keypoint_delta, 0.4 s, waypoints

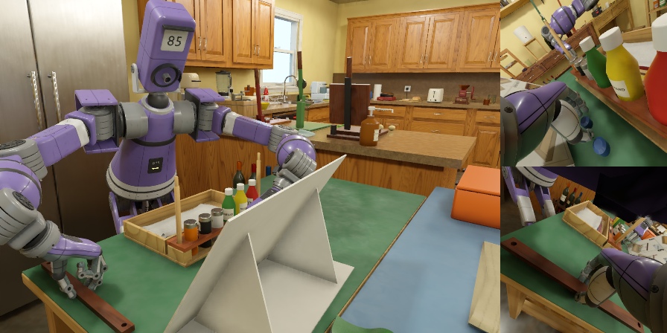R -335 409 576, 0 100 0, 62 0 79, 18, tips 15 29 125, 23 62 125, 6 62 125, -11 43 56. L 19 404 788, -11 99 -3, 80 11 60, 34, tips 15 -23 124, 24 -71 125, 7 -72 125, -10 -40 66. Base. Camera 424, 0 26 97, 100 -1 0

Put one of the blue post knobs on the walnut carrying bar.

R500500500509500511491500489t501526491i499488496m499488494r500500500 L501502499496499498503500503t500499500i500500501m500501501r500500500 B500500500
